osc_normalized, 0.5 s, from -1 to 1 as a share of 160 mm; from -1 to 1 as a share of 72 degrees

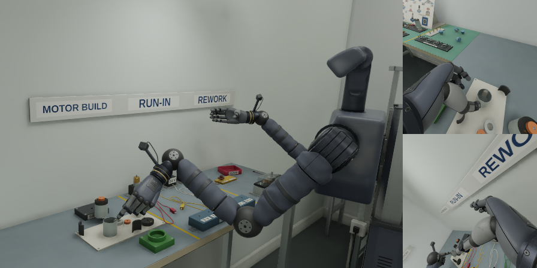R 595 -188 1144, 9 100 -1, 99 -9 9, 96, tips 15 -12 123, 21 106 124, 4 106 125, -13 107 122, -28 104 102. L 613 460 914, 56 31 -77, 47 -88 0, 37, tips 15 -11 125, 15 -83 126, 6 -44 74, -10 -40 66, -21 -39 59. Base. Camera -36 1206 1374, 46 -86 -21, -88 -48 6

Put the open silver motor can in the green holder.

[0.000, 0.000, 0.000, 0.000, 0.000, 0.000, -1.00, 0.000, 0.000, 0.000, 0.000, 0.000, 0.000, 0.000, 0.000, 0.000, 0.000, 0.000, 0.000, 0.000, 0.000, 0.000, 0.212, 0.067, -0.270, 0.000, 0.000, 0.000, 0.32, 0.000, -0.033, 0.000, 0.000, 0.026, 0.000, 0.000, 0.000, 0.000, 0.000, 0.000, 0.000, 0.000, 0.000, 0.000, 0.000, 0.000, 0.000]
